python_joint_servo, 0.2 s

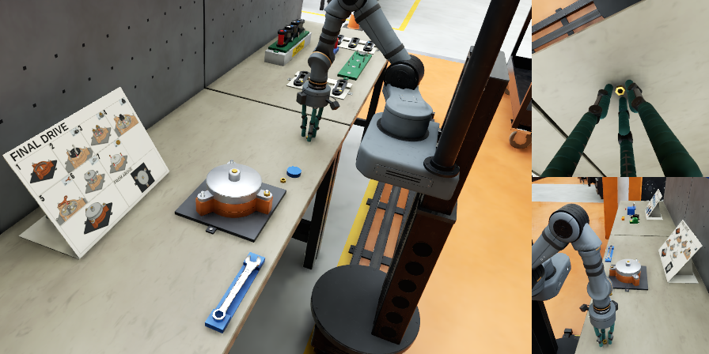R joints 74 -67 38 132 -2 11 -31, 381 -184 17, 1 0 -100, -36 93 0, 30. Torso joints 774. Base. Camera 63 1203 818, 26 -77 -58, -92 -37 8
arm.servo_j([1.297, -1.177, 0.666, 2.306, -0.041, 0.189, -0.538])
arm.gripper.move(0.030)
torso.move(0.774)
base.move(0.000, 0.000, 0.000)

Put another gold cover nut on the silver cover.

arm.servo_j([1.297, -1.177, 0.678, 2.303, -0.038, 0.180, -0.535])
arm.gripper.move(0.012)
